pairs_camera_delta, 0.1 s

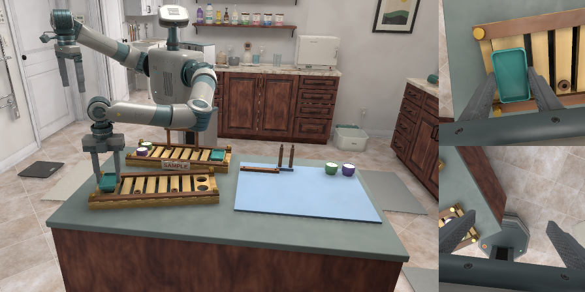R -603 -246 1312, -2 91 41, -75 -28 59, 128. L -390 118 1122, -2 92 40, 99 -3 12, 55. Base. Camera 636, 2 -91 -40

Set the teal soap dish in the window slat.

R: position x=+0 y=+0 z=+0 rotation rx=+0.0 ry=+0.0 rz=+0.1 | L: position x=+0 y=+3 z=+2 grip=-12 | base forward=+0 left=+0 turn_left=+0.0
